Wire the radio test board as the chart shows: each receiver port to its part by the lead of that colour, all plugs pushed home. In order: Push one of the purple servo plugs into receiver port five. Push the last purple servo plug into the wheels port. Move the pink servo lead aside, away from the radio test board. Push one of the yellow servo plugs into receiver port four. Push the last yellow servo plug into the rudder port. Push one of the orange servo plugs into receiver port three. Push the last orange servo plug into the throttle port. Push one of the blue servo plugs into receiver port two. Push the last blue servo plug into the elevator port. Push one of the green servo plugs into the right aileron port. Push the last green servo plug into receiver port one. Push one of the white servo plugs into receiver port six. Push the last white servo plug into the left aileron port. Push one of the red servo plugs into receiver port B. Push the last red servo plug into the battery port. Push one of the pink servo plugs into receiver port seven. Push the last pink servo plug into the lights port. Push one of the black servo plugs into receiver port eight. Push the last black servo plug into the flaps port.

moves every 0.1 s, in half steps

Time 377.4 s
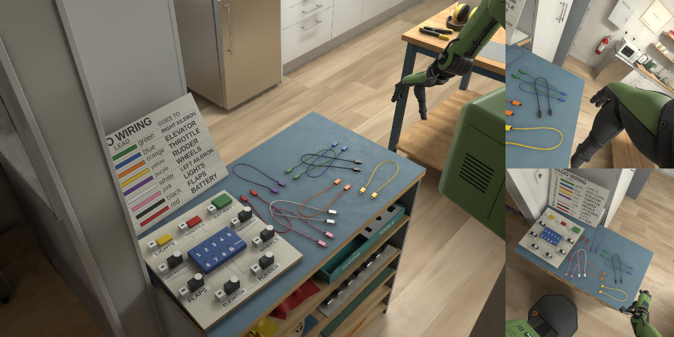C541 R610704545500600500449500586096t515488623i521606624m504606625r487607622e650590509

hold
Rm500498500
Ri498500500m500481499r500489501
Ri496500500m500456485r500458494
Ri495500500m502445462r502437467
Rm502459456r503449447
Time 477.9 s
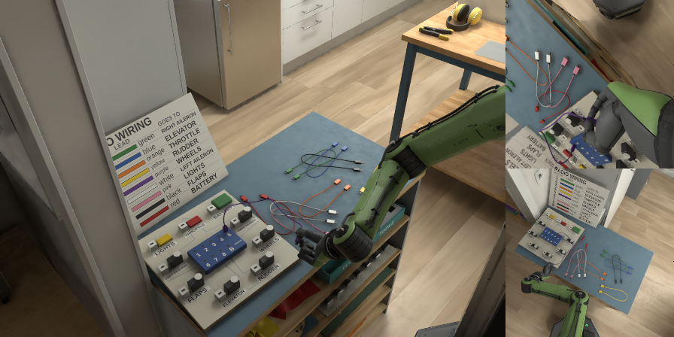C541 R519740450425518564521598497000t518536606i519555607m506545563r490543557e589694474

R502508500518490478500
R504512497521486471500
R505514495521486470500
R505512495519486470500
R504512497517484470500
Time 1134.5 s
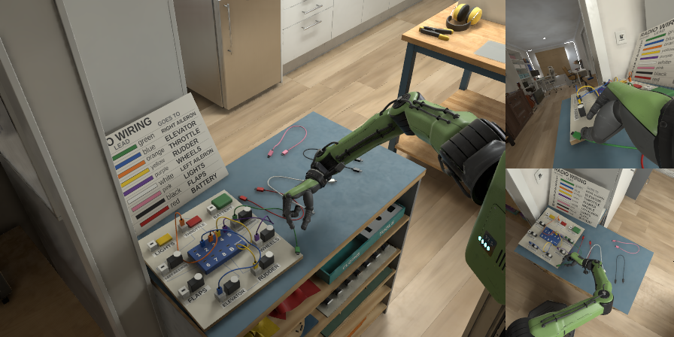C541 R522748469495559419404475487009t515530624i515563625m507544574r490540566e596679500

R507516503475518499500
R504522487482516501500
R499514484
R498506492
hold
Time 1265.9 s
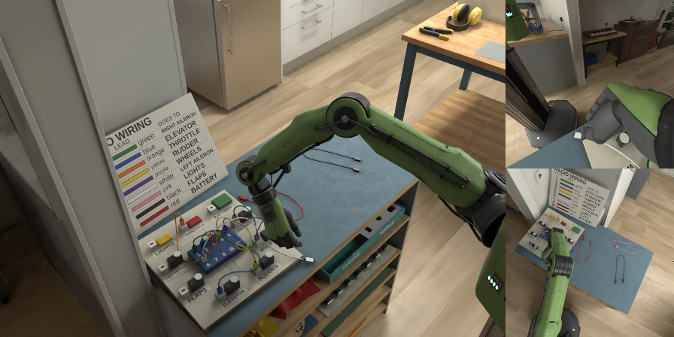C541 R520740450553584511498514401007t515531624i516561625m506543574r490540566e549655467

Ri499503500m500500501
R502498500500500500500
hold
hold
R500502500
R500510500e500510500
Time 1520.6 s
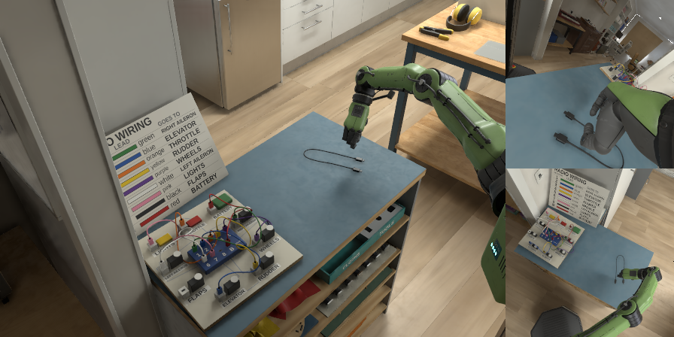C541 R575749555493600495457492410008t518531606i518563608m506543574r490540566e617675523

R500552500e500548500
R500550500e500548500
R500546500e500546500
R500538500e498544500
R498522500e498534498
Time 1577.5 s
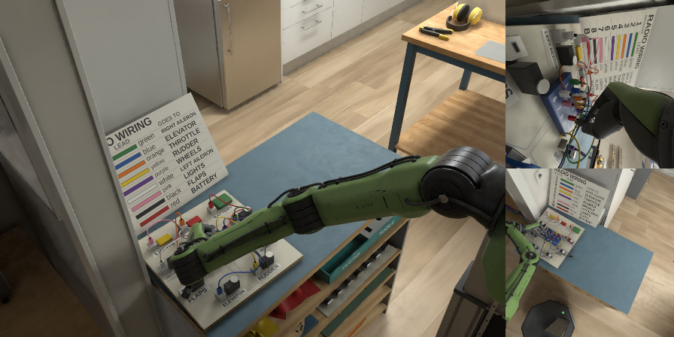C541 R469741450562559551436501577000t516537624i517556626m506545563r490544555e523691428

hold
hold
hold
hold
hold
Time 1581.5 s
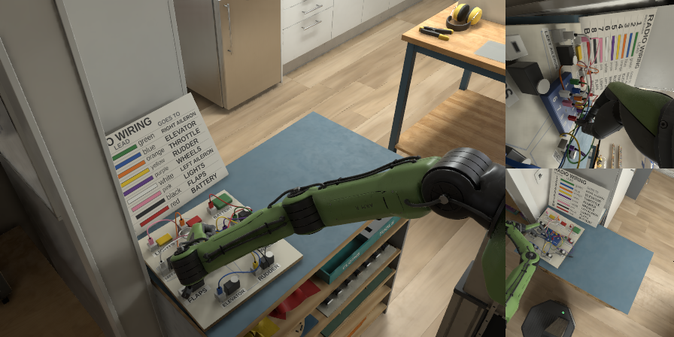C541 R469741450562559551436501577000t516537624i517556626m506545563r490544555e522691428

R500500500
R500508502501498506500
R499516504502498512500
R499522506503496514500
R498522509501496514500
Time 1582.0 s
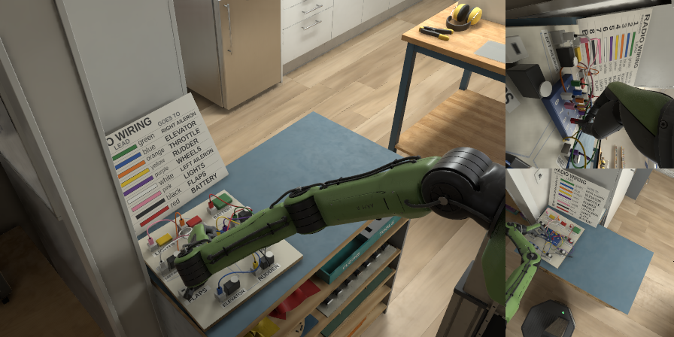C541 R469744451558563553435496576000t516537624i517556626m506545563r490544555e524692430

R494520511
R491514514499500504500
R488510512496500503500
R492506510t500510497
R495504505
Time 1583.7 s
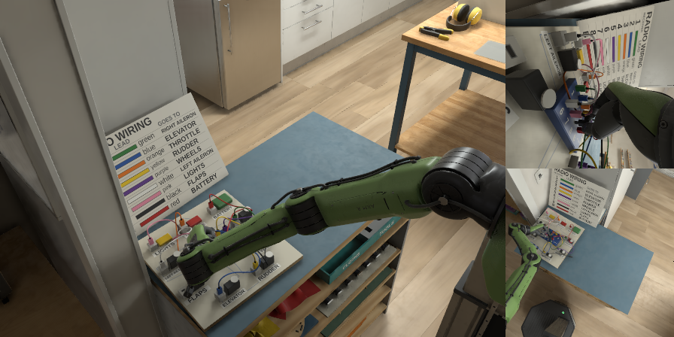C541 R466749455554566552435494576000t516538624i517556626m506545563r490544555e524693429

R502504502
R502504502
R500504502
R500504500
R500504500
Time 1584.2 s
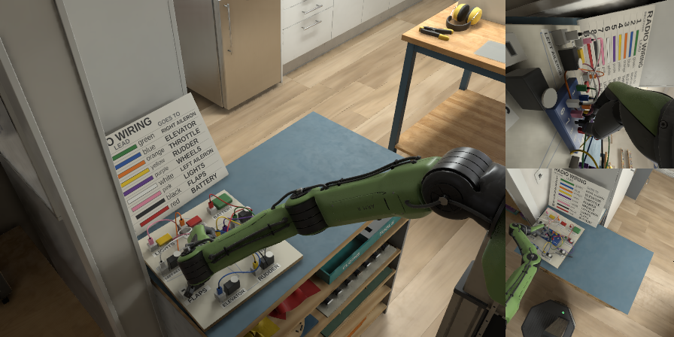C541 R466750455554567552435494575000t515538624i517556626m506545563r490544555e524693429

Rt501511497i501489496
Rt501513496i501487495
Rt501515495i502485494
Rt502518494i503482493
Rt503520493i504481492
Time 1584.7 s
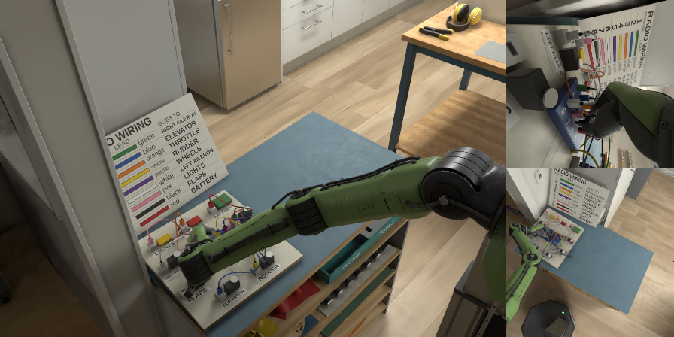C541 R466750455554567552435494575000t515538624i516555626m506545563r490544555e524693429

R500502498500500500500t503521492i504480491
Ri503479491
R501506496
R500502498500500500500t503517493i504481492
R500502498t503515494i503483493
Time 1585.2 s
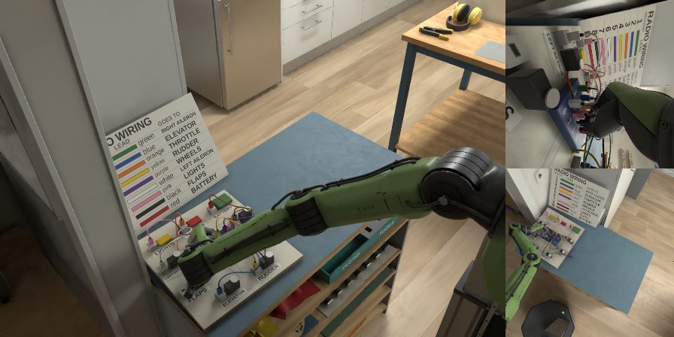C541 R466750455553567552435494575000t514540624i517556626m506545563r490544555e524693429

Rt503517493i503481492
Rt502518493i499479491
Rt503520492i502478490
R502504498
hold
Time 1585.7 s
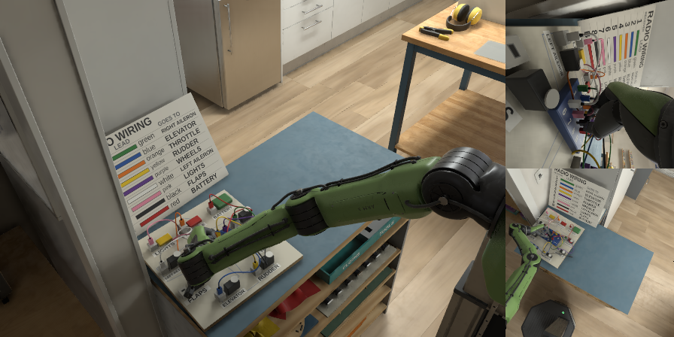C541 R466750455553567551435494575000t514540624i518556626m506545563r490544555e524693429

hold
R502504498t505523490i505475488
R502506498498500500500t505529486i506469484
R502510498t506530486
R504512499
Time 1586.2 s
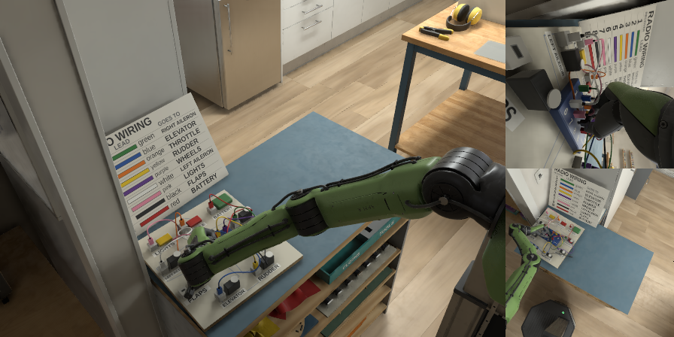C541 R466751454553568551435494575000t512541624i516556626m506545563r490544555e524693429

R504514499i506468483
R504516499
R504516499
hold
hold
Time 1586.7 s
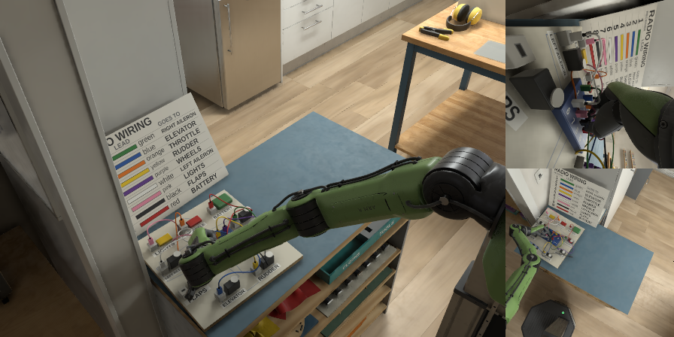C541 R467752454553568551435494575000t512541624i516557626m506545563r490544555e525693429

R502510500
hold
hold
R500500500500500500500
hold
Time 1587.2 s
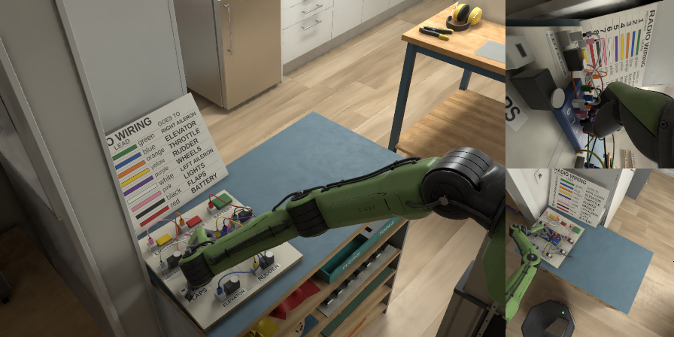C541 R466752454553568551435494575000t513541624i516557626m506545563r490544555e525694429

hold
hold
R500500500
hold
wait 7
Rt506527487i506470485m500500501r500499501
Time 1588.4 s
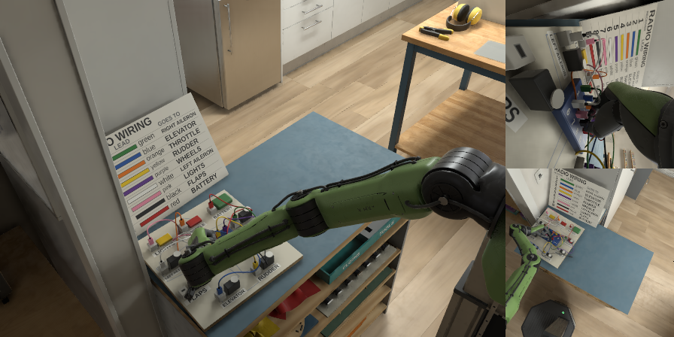C541 R466752454553568551435494575000t513541624i516556626m506545563r490544555e525693429

Rt504516494i503481492m500499504r500498504
Rt503501499i501496498m500498509r500497509
Rt502494500i500502499m500499506r500499507
Rt502494500i499503499r500499506
Rm500500502
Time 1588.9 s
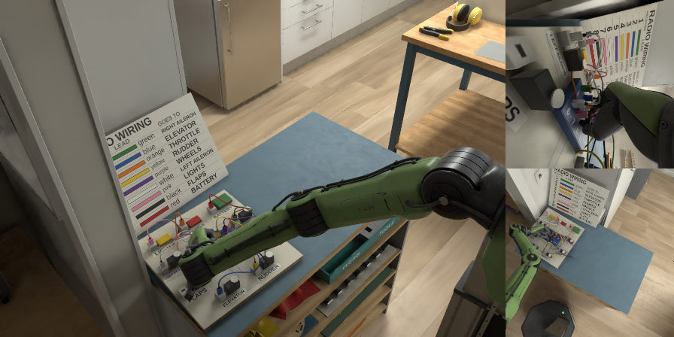C541 R466752454553568551435494575000t514535624i516558625m506544570r490541564e525693429

R500498500m500500502r500499502
R502496500t500500501i499502501m500500502
R500488498502500498500t500501500m500500502
R497478496t500501500m500500502
R490466492502502500500
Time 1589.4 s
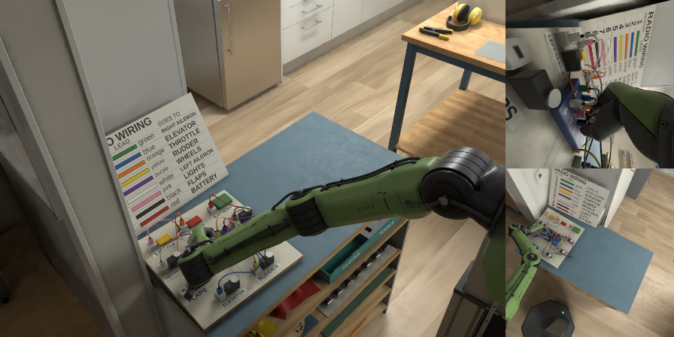C541 R466750454553567551434494575003t515534624i516560626m507543573r490540566e524693429

R485456485
R482448479500500500500i500499500
R480450479
R485462485498500500500
R492480491
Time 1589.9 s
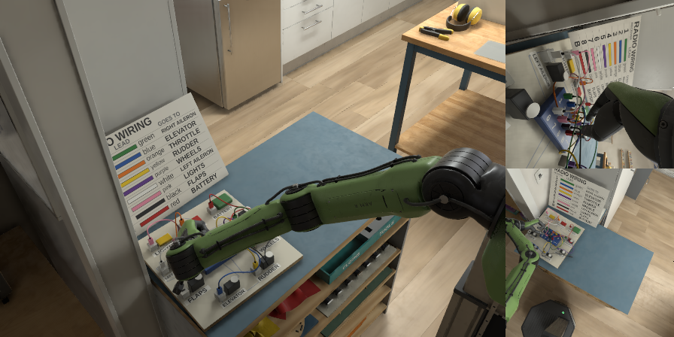C541 R462738450553568551435494576002t515535624i516559626m507544574r490540566e521689429

hold
hold
hold
R502492500e500492502
R500476500e500478502
R500460500e500462502
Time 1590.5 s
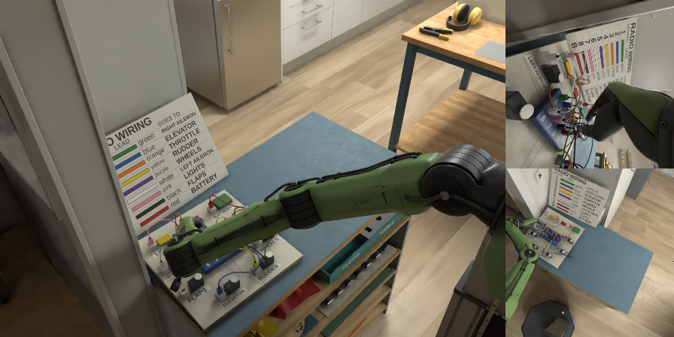C541 R461736449553568551435494576002t515535624i516559626m507544574r490540566e521687429

R502448500e498454502
R502444500e500450502
R502444502e500450502
R500450502e500452502
R502458500e502456500
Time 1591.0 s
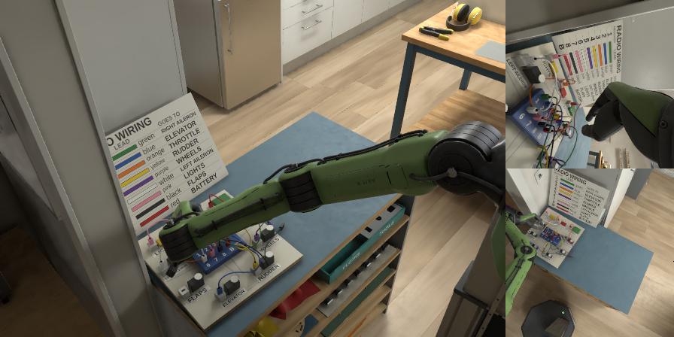C541 R461721449553567551435494576002t515535624i516559626m507544574r490540566e520674429

R502472500e502464498
hold
hold
hold
hold
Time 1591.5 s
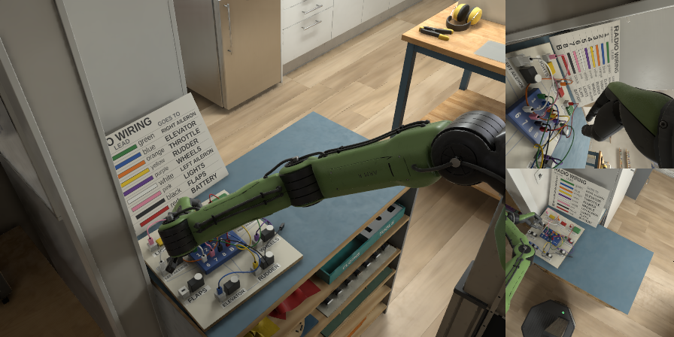C541 R461719449553568551435494576002t515535624i516559626m507544574r490540566e521669429

hold
B500500498
B500500489
B500500473
R500500502 B500500456
R501500506 B500500442
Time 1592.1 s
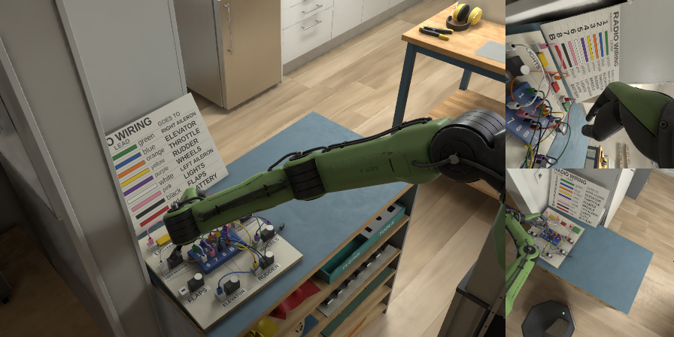C541 R465718457556568548439494579002t515535624i516559626m507544574r490540566e524669436

B500500432
B500500427
R502500500500500500500 B500500427
B500500431
B500500439
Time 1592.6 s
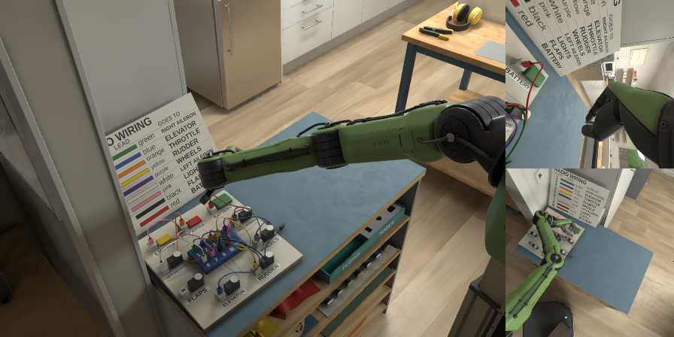C541 R489719494566567533460494591002t515535624i516559626m507544574r490540566e541669459

B500500452
B500500468
R497498496 B500500486
R497498494
R497498494
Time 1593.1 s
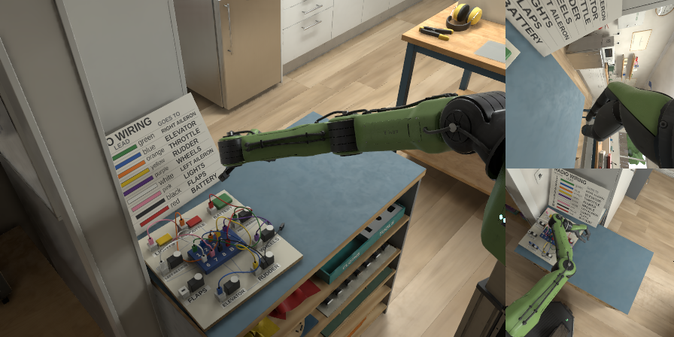C541 R504719511569568525471494596002t515535624i516559626m507544574r490540566e549669467

hold
hold
hold
R504524479500490498500t500497500i500503500
R508546460498478498500
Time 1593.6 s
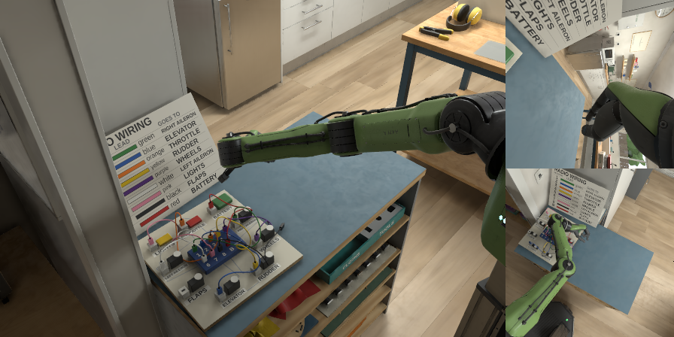C541 R504720509569568526469495595003t515534624i516560626m507544574r490540566e550670467

R512560449495470497500
R511556453493466497500
R513558453490466500500
R513558451489468504500
R514560446487470509500
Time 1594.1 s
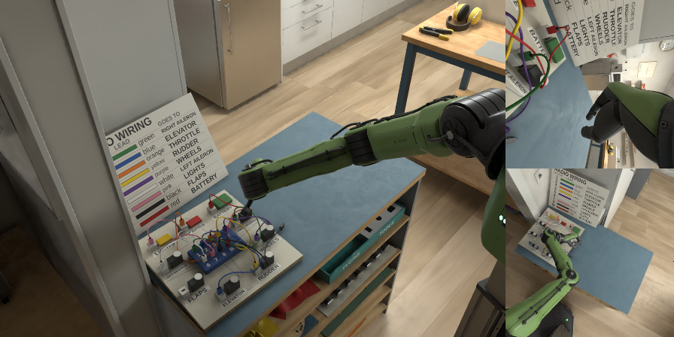C541 R507735497559570541443500582006t515532624i516562626m507544574r490540566e562678468

R514558446485470509500
R513554453485470507500
R512548459485470505500
R511542461486470503500
R509538464486468501500
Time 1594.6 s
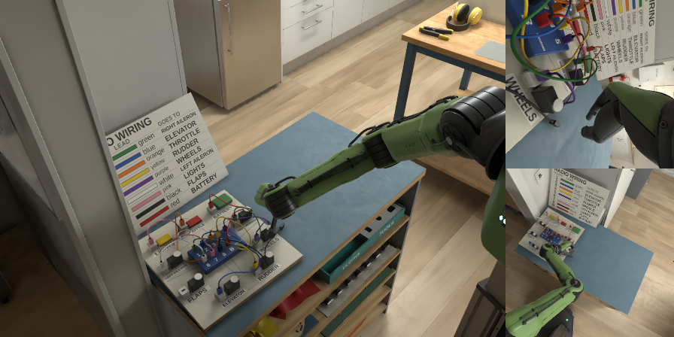C541 R509748486543578545423506563006t515532624i516562626m507544574r490540566e574681470

R508532466487468498500
R508528470489472498500
R506516480494484499500
hold
R500502498
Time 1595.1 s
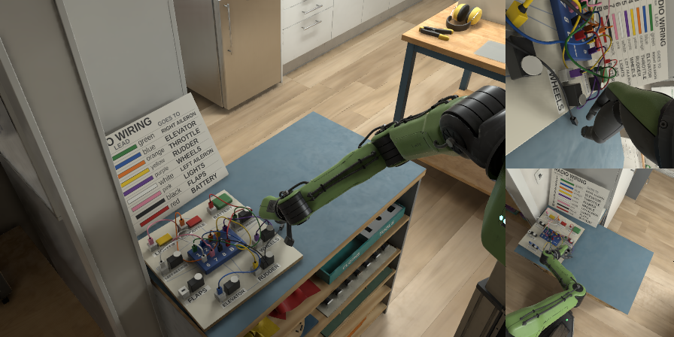C541 R511753480535581547412511547006t515532624i516562626m507544574r490540566e579681471

R500502498500500500500
R500504498
R497514496498496498500
R495528495495494497500
R495532495493494497500
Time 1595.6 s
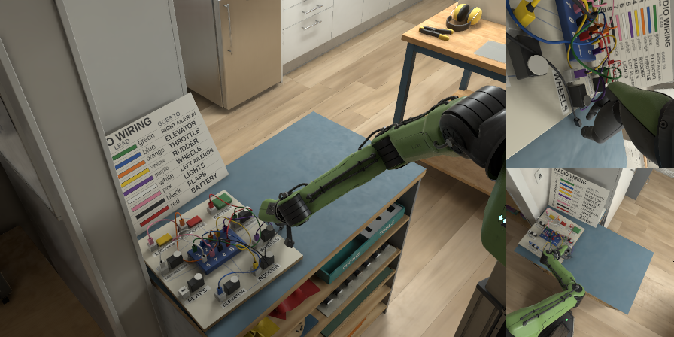C541 R510756480535581546412513545006t515532624i516562626m507544574r490540566e579683470

R495528497
R500522500496500499500
R500518500
hold
hold
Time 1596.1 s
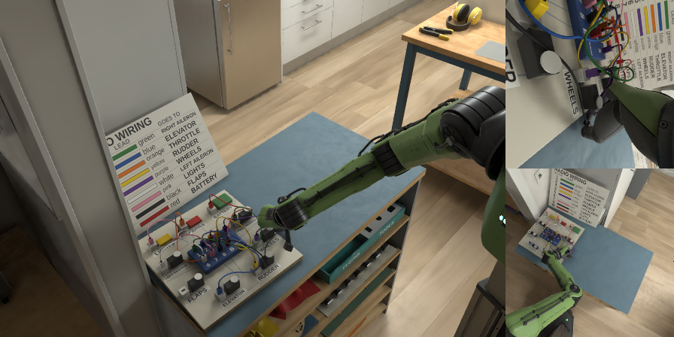C541 R510762479536582544411516544006t515532624i516561626m507544574r490540566e578685467

hold
R500502500t500505500i500494500
hold
Rt500505500i501494500
Rt500505500i501492499
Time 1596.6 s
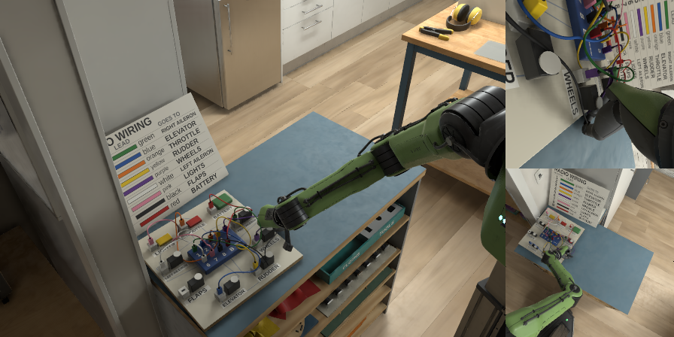C541 R509762479536583544411515544000t515536624i516558626m507544574r490540566e578685467

Ri501492499
Rt500503499i501494498
Rt501509497i502489496m500500499r500500499
R506500497500498500500t502514496i503485495m500500497r500500497
Ri503485495
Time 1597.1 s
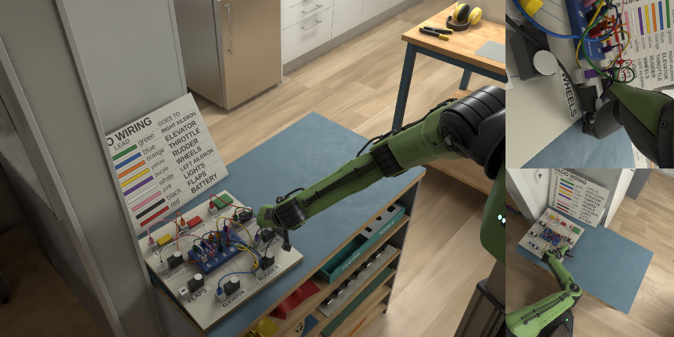C541 R509762480537582543412516544000t514536625i516554626m507544573r490540565e578685466

Rt502514496m500500497r500500497
R507496495m500500497r500500497
R505492495t502514496m500500497
R505484495502498502500m500500497r500500497
R505474495
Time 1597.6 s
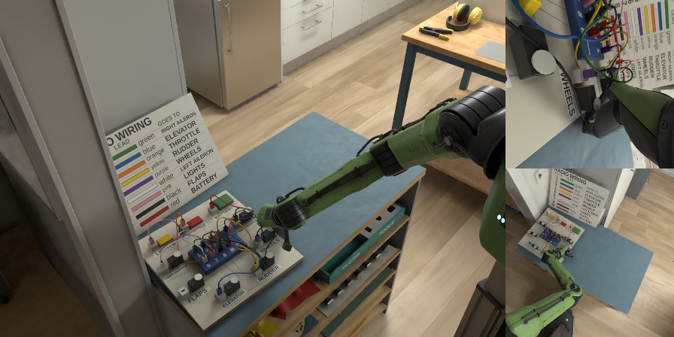C541 R509761480537582544412516544000t514537625i518554626m507544567r490540560e578685467

R505464493505498503500m500500497r500501497
R505454493507498503500
R503452493507498503500t502515495i501486495m500500497r500501498
R501458496507498503500t501513496i500489496m500501498r500501499
R500472498t502510497i500492497m500501499r500501500
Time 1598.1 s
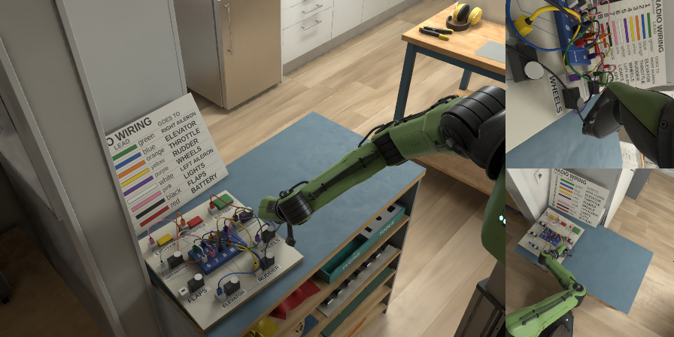C541 R510751478534581548411511544000t514535625i517552626m507544564r490541557e579680472

R500486500502500500500t502510497m500500501r500501501
Ri501493498m500500503r500500502
hold
hold
hold
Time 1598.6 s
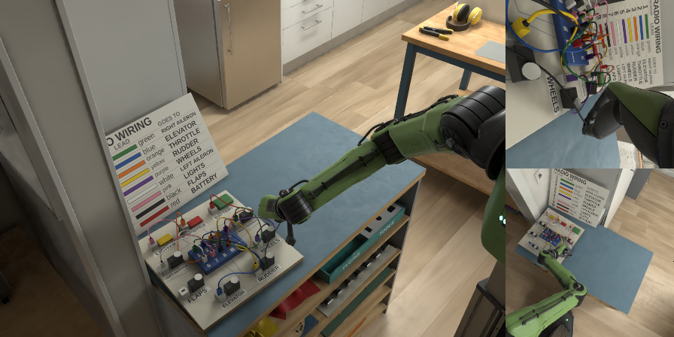C541 R510749478534580549411511544000t514535625i516553626m507544566r490542559e579680472

hold
R500502502500500500500
hold
R500500500
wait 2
R501478494501500504500i501491497r500500501
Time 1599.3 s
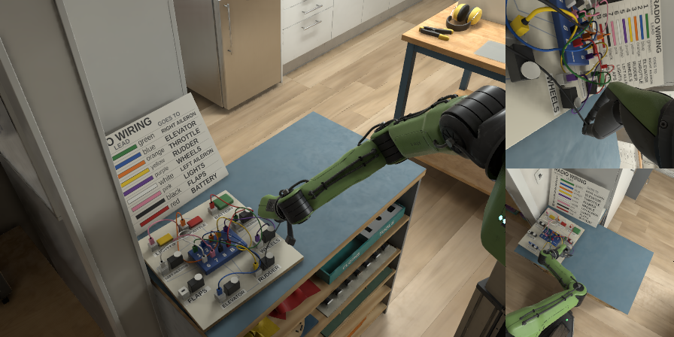C541 R510750478534580549411511544000t514535625i516553626m507545566r490542559e579680472

R502456487504502509500i502490497
R498432478505500513500
R494418469505500517500t501511497i502489496r500500499
R481414455500498520500t501513497i501488496m500500499
R469420447494496524500t502514496i502487495m500500498r500501498
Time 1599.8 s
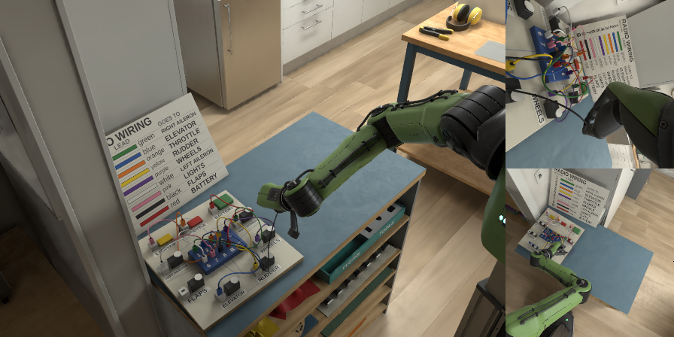C541 R507731470521583551410496543000t513536625i516553626m507545566r490542559e577672478

R458432441489494527500t502515496i502485495m500500497r500501498
R454442442483494530500t503516495i503483494
R452458442479496529500t502512497i502488496r500500498
R452470444477498527500t502510498i502490497r499500500
R451480448474500525500t502510497m500500501r500500501
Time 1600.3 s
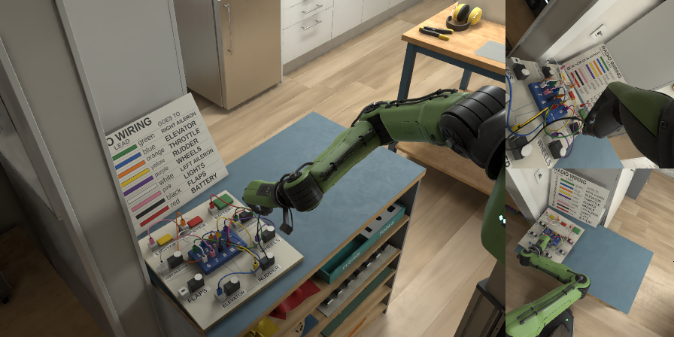C541 R494719455498593537411481542000t513535626i517552626m507545563r490543556e572670478

R452484452472500524500t502511497m500500502
R455490458474502521500r500499502
R460494463475502519500
R475498478484500511500
R490498492
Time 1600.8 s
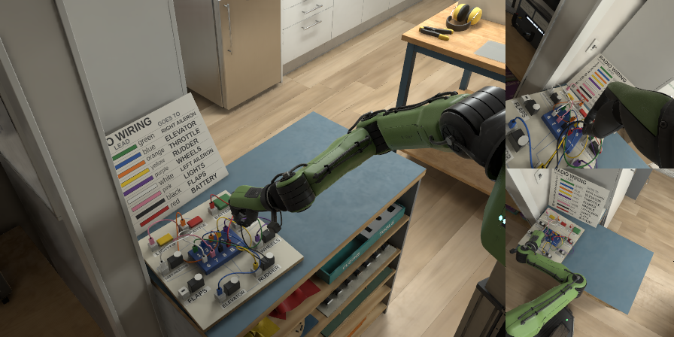C541 R484718446484597519415476547000t513535626i517552626m507545565r490542559e570674475

hold
R500498500500500500500
hold
R498500498498500502500
R483502487489502508500
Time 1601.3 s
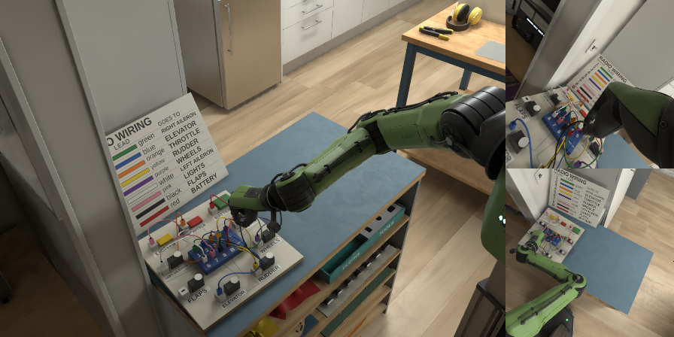C541 R484717446483597518415476548000t513535626i517552626m507545565r490542559e570674475

R467504476478504512500
R457506468472506516500
R453508466470506516500t503511497m500500501
R453510468469508516500
R454512472469508516500
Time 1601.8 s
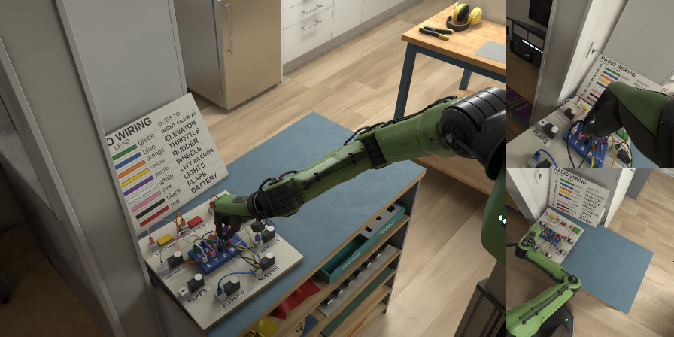C541 R473719438471596498421478557000t513535626i517552626m507544566r490542559e568680468

R454516474468508514500t503513496i501490496
R454520474468510514500t503512497i501490497m500500499
R455522476468510512500t503513496i501488496r500501499
R455526478470510512500t503513496i502486495m500500498r500501498
R455530480469512510500t503514496i503484494m500500498
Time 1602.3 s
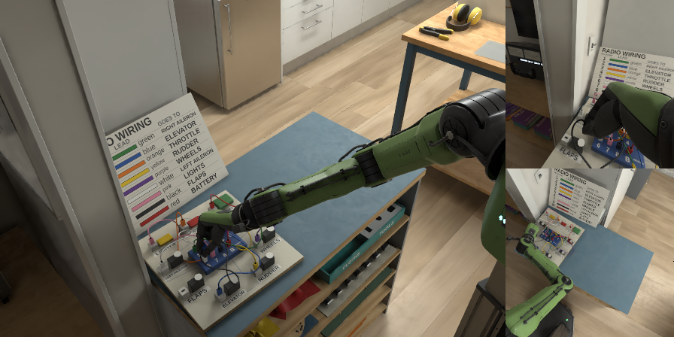C541 R459726430458587473429488570000t514535625i516553626m507545565r490543557e565687459

R458532482469512510500t503516495i503484494
R460534485469512510500t503518495i503483494r500500499
R463538489469514508500m500500499
R466542492469514508500
R470542494469514508500t505519494
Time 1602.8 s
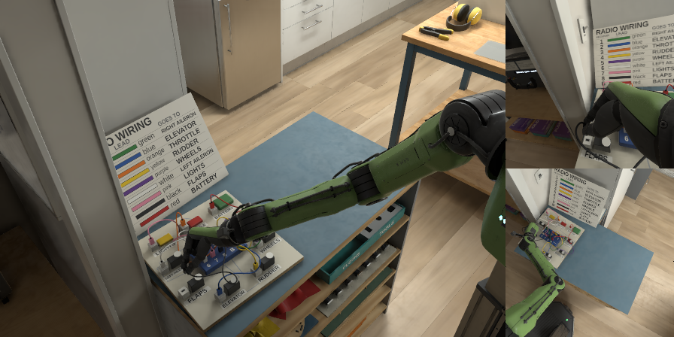C541 R449735426448573456438503579000t512534626i518551625m507545563r490543556e561692449

R477538496473512507500
R481530498477510507500
R490518500486506503500t505515495i501490496
Rt505512497i500493498
Rm500500501r500500501
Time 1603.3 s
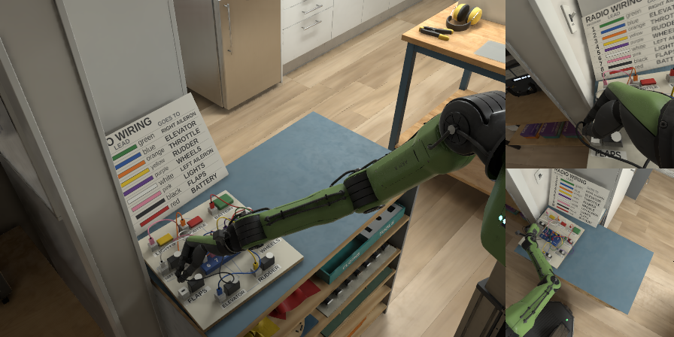C541 R446740425442564450443513581000t513534626i517551626m507545563r490543556e559693444

Rm500500502r500500502
hold
R500498500500500500500
hold
R500506500
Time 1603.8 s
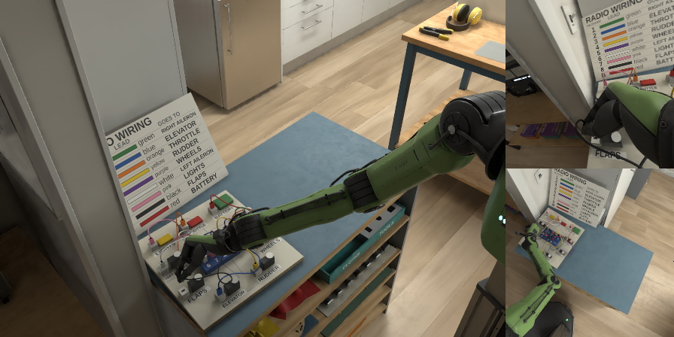C541 R446740425442564450443512581000t514534626i517552626m507545565r490543558e559693445

R500518500502498500500
R500526500502496500500
R500526500t502513496m500500501r500499501
R500522500500498500500
R500518500
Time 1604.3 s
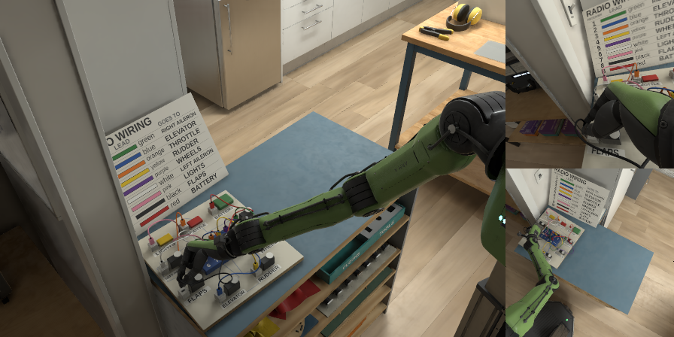C541 R446746425444565449441512580000t514534626i517552626m507545566r490542559e558694442

R502514500502498500500
R502512500
R500508500
hold
R500500500
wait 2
R502502500
